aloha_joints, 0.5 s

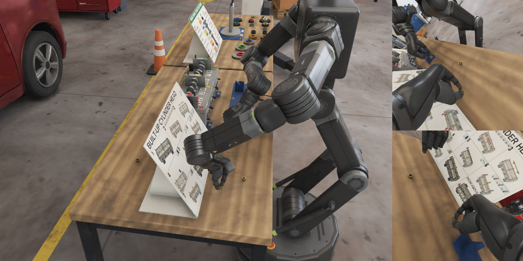R joints 42 -3 -91 99 9 -80 64, 274 191 57, 0 1 -100, 82 57 0, 0, tips 15 36 124, 16 59 125, 7 44 67, -10 40 59, -21 40 53. L joints 65 75 -99 74 126 -77 -131, 295 475 53, 0 0 -100, 45 89 1, 1, tips 15 -34 124, 16 -57 126, 6 -44 67, -9 -40 58, -21 -40 53. Torso joints 387. Base. Camera 200 1379 860, 16 -82 -55, -98 -18 -1
[1.130, 1.304, -1.731, 1.295, 2.193, -1.346, -2.290, 0.01, 0.015, -0.034, 0.124, 0.016, -0.057, 0.126, 0.006, -0.044, 0.067, -0.009, -0.040, 0.058, -0.021, -0.040, 0.053, 0.734, -0.048, -1.587, 1.723, 0.165, -1.402, 1.122, 0.00, 0.015, 0.036, 0.124, 0.016, 0.059, 0.125, 0.007, 0.044, 0.067, -0.010, 0.040, 0.059, -0.021, 0.040, 0.053, 0.387, 0.000, 0.000, 0.000]

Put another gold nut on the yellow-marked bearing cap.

[1.224, 1.400, -1.674, 1.624, 2.198, -1.122, -1.729, 0.00, 0.017, -0.049, 0.119, 0.018, -0.042, 0.121, 0.006, -0.045, 0.063, -0.010, -0.041, 0.056, -0.021, -0.041, 0.052, 0.905, 0.063, -1.420, 1.956, 0.370, -1.603, 1.097, 0.00, 0.016, 0.049, 0.119, 0.018, 0.047, 0.121, 0.007, 0.044, 0.063, -0.011, 0.042, 0.056, -0.021, 0.041, 0.051, 0.387, 0.000, 0.000, 0.000]
